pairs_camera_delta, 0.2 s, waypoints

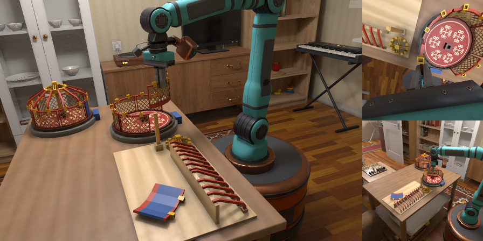R -73 -132 1006, 6 91 40, -78 -21 59, 7. Base. Camera 489, -6 -91 -40

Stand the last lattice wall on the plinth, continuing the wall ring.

position x=+1 y=+18 z=+7 rotation rx=+0.0 ry=-0.5 rz=-0.2 grip=-7 | base forward=+0 left=+0 turn_left=+0.0
